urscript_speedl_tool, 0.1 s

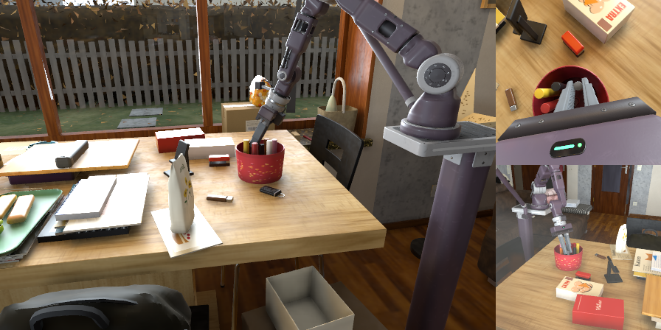R 21 347 1071, -42 89 18, 40 0 92, 19. Camera 1211, 0 37 93, 100 1 0

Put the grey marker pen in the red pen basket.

speedl(in_tool([0.000, 0.000, 0.000, 0.03, 0.00, 0.01]), a=5)
rq_move(176)
